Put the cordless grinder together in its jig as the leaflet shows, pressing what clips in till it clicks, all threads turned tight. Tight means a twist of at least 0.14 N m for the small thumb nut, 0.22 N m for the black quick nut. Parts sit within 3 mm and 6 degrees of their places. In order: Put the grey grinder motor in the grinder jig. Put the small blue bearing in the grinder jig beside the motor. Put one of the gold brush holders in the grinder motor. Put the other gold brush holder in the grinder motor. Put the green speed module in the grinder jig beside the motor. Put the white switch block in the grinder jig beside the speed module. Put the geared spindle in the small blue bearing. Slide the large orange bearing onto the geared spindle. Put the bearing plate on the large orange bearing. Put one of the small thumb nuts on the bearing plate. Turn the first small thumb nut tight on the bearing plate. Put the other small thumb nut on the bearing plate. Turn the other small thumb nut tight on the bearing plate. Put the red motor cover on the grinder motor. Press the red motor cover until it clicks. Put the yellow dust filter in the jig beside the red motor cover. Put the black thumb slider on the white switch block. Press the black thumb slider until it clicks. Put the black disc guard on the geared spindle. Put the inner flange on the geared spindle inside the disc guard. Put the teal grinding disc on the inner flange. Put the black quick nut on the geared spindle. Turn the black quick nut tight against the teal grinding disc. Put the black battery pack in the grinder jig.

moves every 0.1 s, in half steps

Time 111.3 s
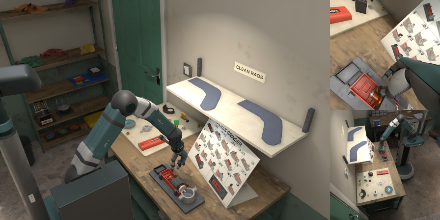C532 R506763517467592477574540553011t516529624i516565626m506543574e456638476

R516506482500504500500
R507502492
hold
hold
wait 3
R501500498
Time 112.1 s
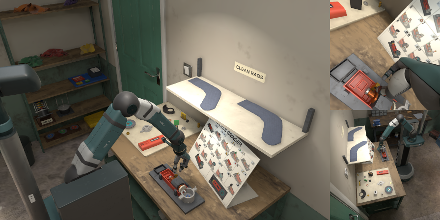C532 R508764514467592477575540552011t516529624i516565626m506543574e457639475

hold
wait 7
R500502500
R498504499499498502500
R497510498496494502500
R494518499495492504500
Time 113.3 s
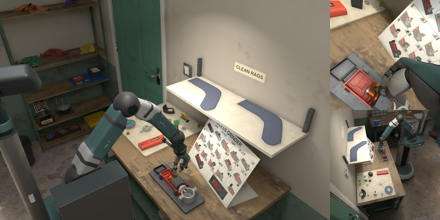C532 R508765514467591476574541553011t516529624i516565626m506543574e458639475

R492522498495494504500
R493520496
R493516496499498502500
R495512497
hold
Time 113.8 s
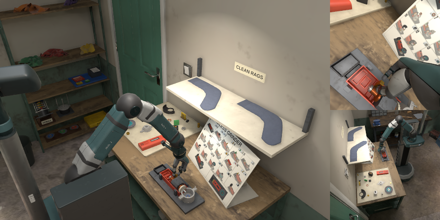C532 R506770513465590472571544554011t516529624i516565626m506543574e460642477

hold
Rt500505500i500494500
hold
Ri500494500
Rt500504500i501494500
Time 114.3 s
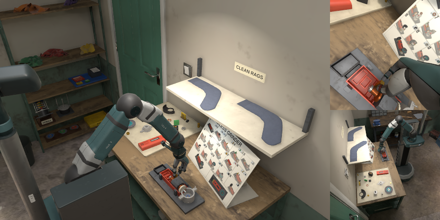C532 R506770513465590472571544554004t516533624i516560626m506543574e460642477

Rt500504500i501494500
Rt499500500i500498499
Rt500504499i501495498m500500499
Rt500508497i501492496m500500497
Rt501508497i501492497
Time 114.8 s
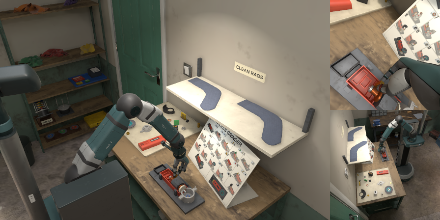C532 R506770513465590472571544554002t515533625i516557626m506543574e460642477

Rt501509498i501492498m500500497
Rt501508498m500500497
R500498500m500500497
R502494501m500500497
R502492501501500498500
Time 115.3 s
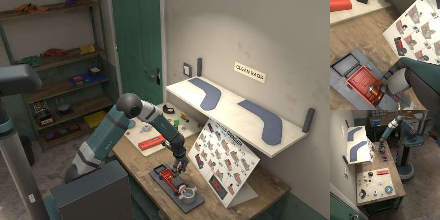C532 R506769513465590472571544554001t515534624i516557626m506544568e459642477

R502490501503500495500m500500497
R500492500504500493500
R498496499505502491500
R497498498507502492500m500500497
R498498496506500490500
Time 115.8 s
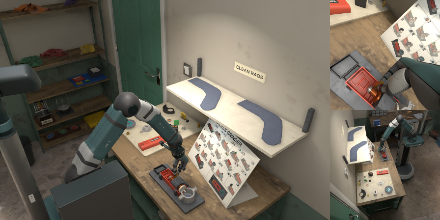C532 R507768513470593477574538555001t515534624i516557626m506544565e457639475

R496498495506500490500
R495498497507500492500m500501499
R497498498507502492500
R497500498508502491500
R497500498508500491500
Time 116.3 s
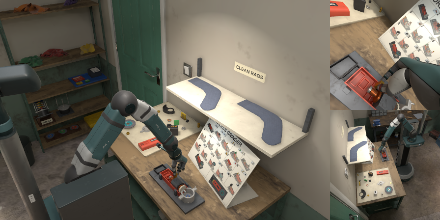C532 R506768513478596482577528557002t515534624i516557626m506545563e455637474

R495498497505500491500
R495498497505500491500
R498498496508500491500
R497500498508502491500
R497500498507502492500
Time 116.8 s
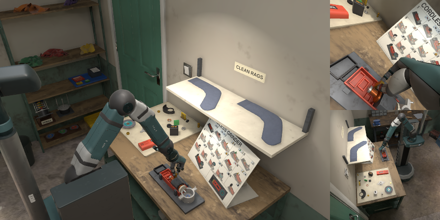C532 R505767512486598488580518558002t515534624i516557626m506545563e454635472

R495500497505500491500
R496498495506500490500
R497498498506500490500
R497498498507500492500
R498500499503500495500
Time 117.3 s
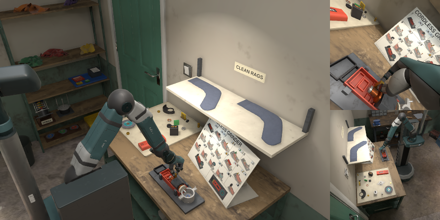C532 R505767512493600493581510558002t515534624i516557626m506545563e453635472

R498500499502500497500
hold
Rt502508498
R500500500
hold
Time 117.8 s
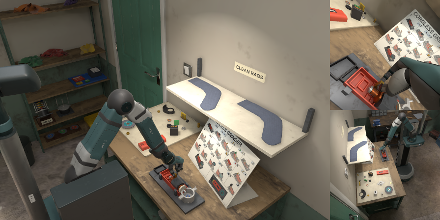C532 R505767512495600495581507558002t516534624i516557626m506545563e453634472

hold
hold
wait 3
R500502500500502500500
R502504501
R502508501
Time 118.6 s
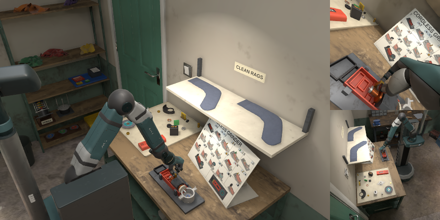C532 R505768512495600495581507558002t516534624i516557626m506545563e453635472

R502510501
R500510500500502500500
R500506500
R500504500500500500500
hold
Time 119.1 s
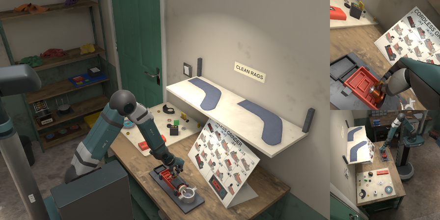C532 R505770512495600495581507558002t516534624i516557626m506545563e455636473

hold
hold
Rt501504499i501496499
Rt499500500i500499500
Rt500498500i500502500
Rt500496500i499504500
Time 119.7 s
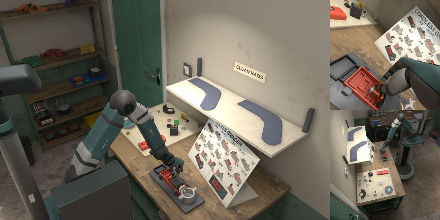C532 R505770512495600495581507558003t516533625i516558626m506545563e455636473

Rt500495500i499507499m500500502
Rt499494500m500500504
R498500499i499503499m500499504
Rt499495500m500499507
R498500499t499495500i500499500m500500504
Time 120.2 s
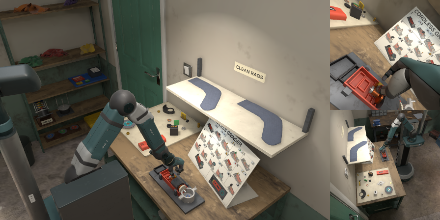C532 R505770512495600495581507558009t516530624i515564625m506544567e454636473

R498496499m500501504
R498492499t499496501m500500502
R500486500t500500501m500500502
R502484501t500504500m500500502
R502486501t500505500
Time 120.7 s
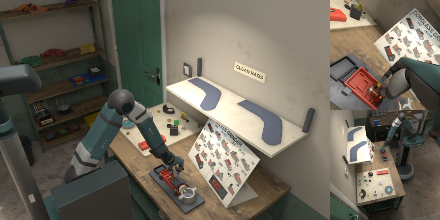C532 R505767512495600495581507558012t515526625i515563625m507544572e453635472

R500492500t500504500m500500502
hold
hold
hold
R499492502
R494482506500498500500t500497500i500504500
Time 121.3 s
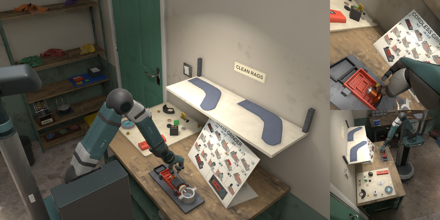C532 R505765512495600495581507558008t515530625i515563625m507544574e452634471

R475466518500490496500
R452456532502482492500t500497500i500503500
R430452546502474489500
R416456557502468489500
R409458564503464488500
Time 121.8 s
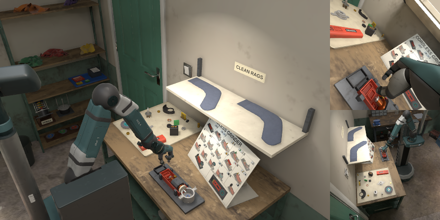C532 R493756520502600496570501571013t515527625i515567625m507544574e440627470

R407458565505464489500
R405458564505464489500
R405458564505462489500
R406460567505462489500
R404460566506464490500
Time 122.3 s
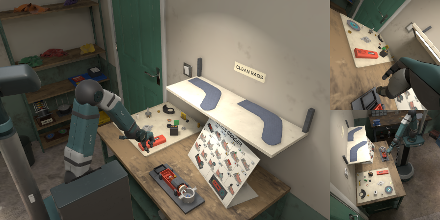C532 R468744538515599503540491591013t515527625i515567625m507544574e426622467

R404460566507464488500
R405458564509464489500
R410462560508468491500
R421466553507472492500
R444476538504480493500
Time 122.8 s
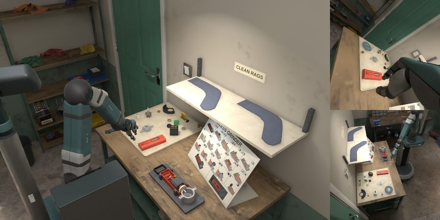C532 R448734553522597514513483598013t515527625i515567625m507544574e418620464

R466488521502488497500
R483496508
hold
hold
R499500502
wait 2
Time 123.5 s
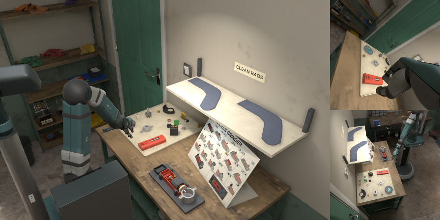C532 R445733555522596515509483598013t515527625i515567625m507544574e417620464

B502500500
B509500500
B520500499
R498502503500500500500 B531500499
B541500499
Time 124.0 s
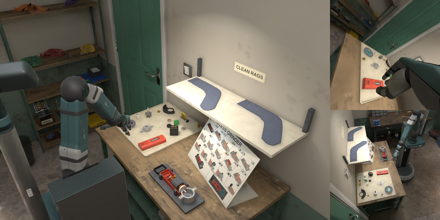C532 R440733562522596515510482598013t515527625i515567625m507544574e413620470

B550500499
B558500499
B564500499
B568500499
B571500499
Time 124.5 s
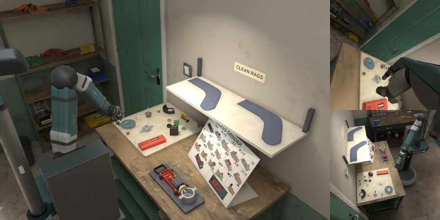C532 R423733587522596515510482598013t515527625i515567625m507544574e396620494

B573500499
B572500499
B570500499
B565500499
B560500499
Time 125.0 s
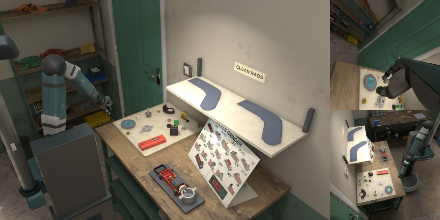C532 R403734617522596515510483598013t515527625i515567625m507544574e376620524

B554500499
B545500500
B536500500
B525500500
B514500500
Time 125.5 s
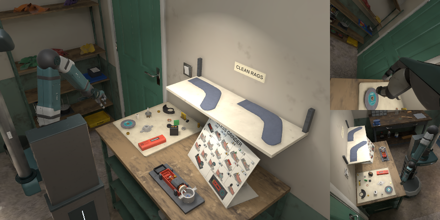C532 R392734633522596515510483598013t515527625i515567625m507544574e364620542

B505500499
B500500494
B499500486
B500500476
R500500500 B500500468
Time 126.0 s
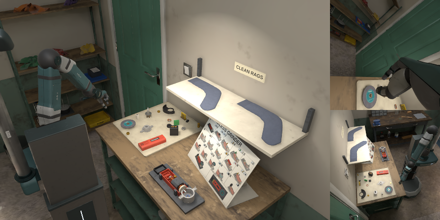C532 R398734631523596514515482597013t515527625i515567625m507544574e364620543

B500500460
B500500452
R503500499 B500500445
B500500438
B500500432
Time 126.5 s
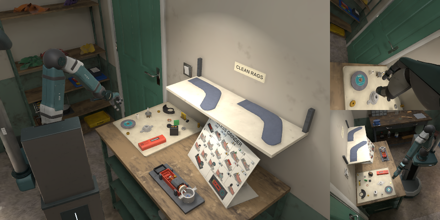C532 R418734624525596510531483594013t515527625i515567625m507544574e370620542

B500500427
B500500423
B500500419
B500500416
B500500413
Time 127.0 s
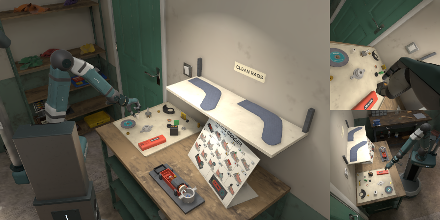C532 R450734602527596502558483580013t515527625i515567625m507544574e379620539

R501500498 B500500411
B500500410
B500500412
B500500412
B500500414
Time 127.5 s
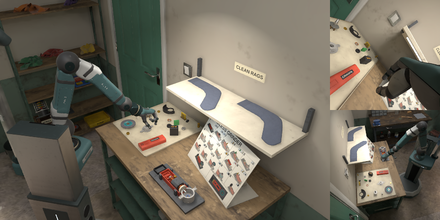C532 R475734571526596493580483558013t515527625i515567625m507544574e388620533

B500500417
B500500421
B500500425
B500500431
B500500437
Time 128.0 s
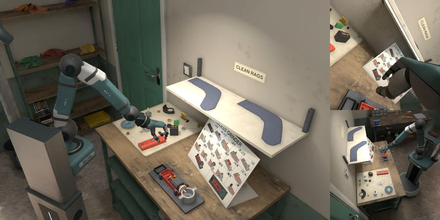C532 R488734539523596487592483535013t515527625i515567625m507544574e394620525

B500500443
R500498500 B500500449
B500500457
R500500500 B500500465
R499500502 B500500473
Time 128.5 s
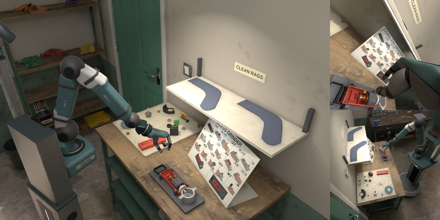C532 R491733520521596483596483521013t515527625i515567625m507544574e397620520

B500500482
R499500502 B500500491
hold
hold
hold
R500504500
